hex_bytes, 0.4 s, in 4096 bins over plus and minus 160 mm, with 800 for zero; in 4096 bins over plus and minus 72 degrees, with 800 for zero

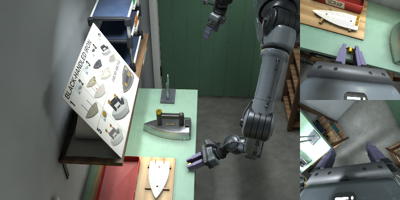R 247 1157 1823, -27 96 3, 55 13 83, 94. L 90 1357 1123, -85 53 -1, 0 0 100, 25. Base. Camera 2178, -4 66 75, 100 6 0

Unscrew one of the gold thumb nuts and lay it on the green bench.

8008008008008008000008AC82E7B87F66EF807FFD800800800
